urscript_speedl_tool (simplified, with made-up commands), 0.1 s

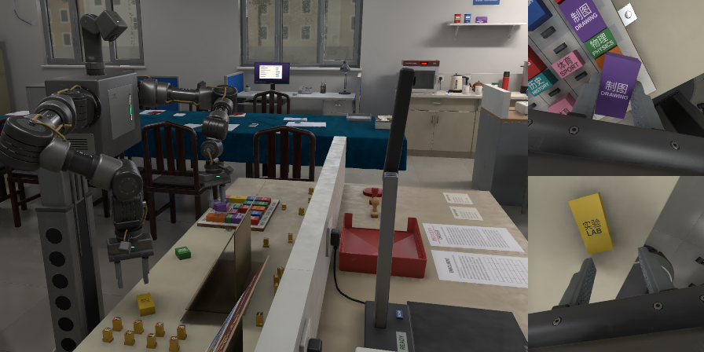R -347 612 1135, 0 100 0, -93 0 -37, 54. L -178 598 1708, 8 99 -11, -83 0 -56, 37. Base. Camera 678, 0 28 96, 100 0 0

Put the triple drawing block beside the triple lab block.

right: speedl(in_tool([0.063, -0.047, 0.014, 0.00, 0.00, 0.00]), a=5)
right: rq_move(129)
left: speedl(in_tool([-0.108, -0.234, -0.011, 0.16, 0.01, -1.15]), a=5)
left: rq_move(190)
set_base([0.000, 0.000, 0.00])
